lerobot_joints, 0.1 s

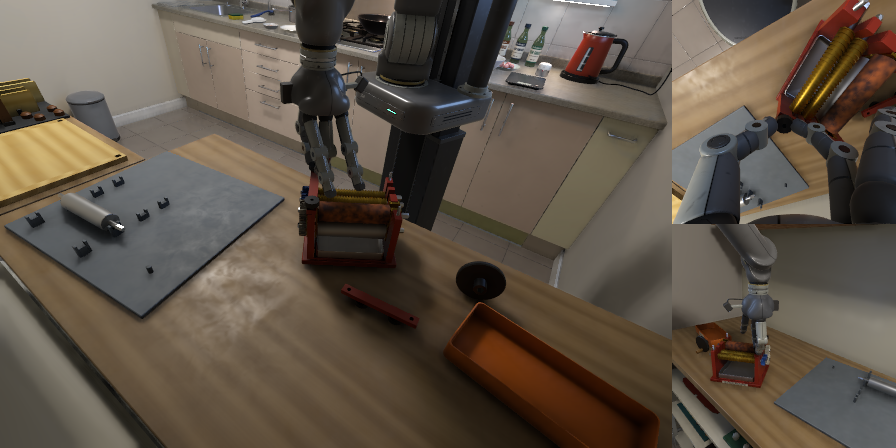R joints -53 16 -30 121 -3 53 -82, 452 194 163, 0 0 -100, 10 99 0, 17, tips 0 -21 175, 30 121 160, 0 19 178, -30 126 155. Torso joints 791. Base. Camera 745 682 480, -45 -62 -65, -84 54 7
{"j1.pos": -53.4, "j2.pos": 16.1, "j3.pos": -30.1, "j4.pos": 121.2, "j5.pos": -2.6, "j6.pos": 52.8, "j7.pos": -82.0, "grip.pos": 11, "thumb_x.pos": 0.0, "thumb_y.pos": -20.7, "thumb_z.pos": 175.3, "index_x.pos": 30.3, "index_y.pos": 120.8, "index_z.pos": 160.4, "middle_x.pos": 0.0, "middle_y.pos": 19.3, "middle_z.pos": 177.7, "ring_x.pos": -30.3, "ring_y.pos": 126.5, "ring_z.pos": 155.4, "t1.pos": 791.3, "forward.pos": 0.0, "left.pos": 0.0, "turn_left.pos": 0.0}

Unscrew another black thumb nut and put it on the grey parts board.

{"j1.pos": -52.5, "j2.pos": 15.7, "j3.pos": -29.1, "j4.pos": 121.1, "j5.pos": -3.5, "j6.pos": 53.1, "j7.pos": -86.4, "grip.pos": 1, "thumb_x.pos": 0.0, "thumb_y.pos": 6.0, "thumb_z.pos": 162.2, "index_x.pos": 30.3, "index_y.pos": 125.9, "index_z.pos": 155.0, "middle_x.pos": 0.0, "middle_y.pos": -22.0, "middle_z.pos": 154.0, "ring_x.pos": -30.3, "ring_y.pos": 126.8, "ring_z.pos": 155.1, "t1.pos": 791.6, "forward.pos": 0.0, "left.pos": 0.0, "turn_left.pos": 0.0}
